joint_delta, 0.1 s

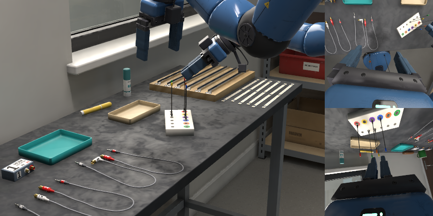R joints 30 3 90 42 -63 -61, 565 -338 157, 72 28 -64, -36 93 0, 14. L joints -31 29 90 1 -109 -171, 542 -71 288, 14 -11 -98, -39 -92 5, 94. Torso joints 820. Camera 62 1073 582, 36 -87 -33, -93 -38 0

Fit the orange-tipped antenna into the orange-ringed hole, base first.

R500501489504507492500
